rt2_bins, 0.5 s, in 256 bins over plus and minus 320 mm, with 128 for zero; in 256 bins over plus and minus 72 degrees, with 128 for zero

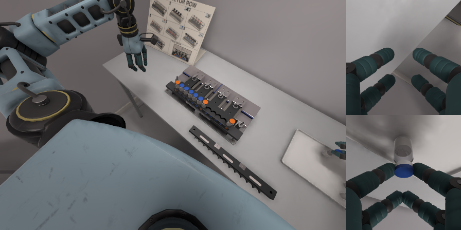R 529 -503 73, 39 26 -88, -55 84 0, 15, tips 19 -15 130, 19 17 131, -19 5 127, -19 -7 127. L 387 367 195, 0 0 -100, -89 -46 0, 20, tips 19 18 131, 19 -18 131, -19 -18 131, -19 18 131. Base. Camera 107 31 551, 38 23 -90, 52 -86 0

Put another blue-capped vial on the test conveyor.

0 117 179 143 128 128 147 254 128 128 128 128 128 128 128 128 128 128 128 128 128 128 128 128 128 128 210 128 128 128 128 128 128 128 128 128 128 128 128 128 128 128
